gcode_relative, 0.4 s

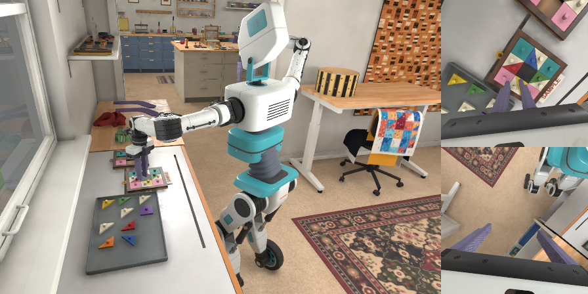R 390 -326 381, 0 0 -100, 0 100 0, 128. L 296 493 59, 1 0 -100, 27 -96 0, 25. Base. Camera -742 1094 786, 61 -66 -44, -71 -70 5

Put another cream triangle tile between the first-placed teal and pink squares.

T2 G91 G1 X-71.6 Y43.8 Z-3.8
